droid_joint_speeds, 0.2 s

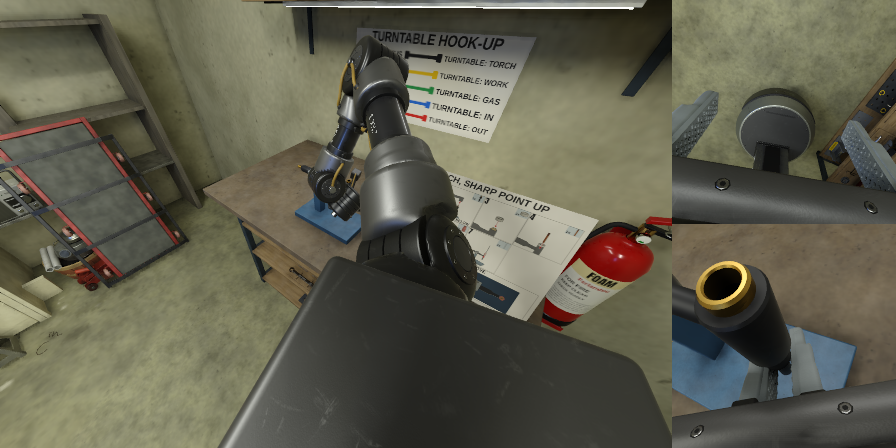R joints -46 122 -11 130 -65 -57 48, 304 -677 947, 25 -75 -61, -95 -31 0, 12. L joints 119 -3 -127 60 -72 44 150, 626 85 1105, 0 0 -100, 0 -100 0, 110. Torso joints 743. Base. Head -66 43. Camera 82 -77 1444, 30 -67 -68, -91 -41 0

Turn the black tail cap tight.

[-0.39, 0.35, 0.29, -0.16, -0.34, 0.73, 1.02, 0.78, 0.03, 0.02, 0.06, 0.08, -0.01, -0.05, 0.06, 0.00, 0.000, 0.000, 0.000, 0.00, 0.00, 0.00]
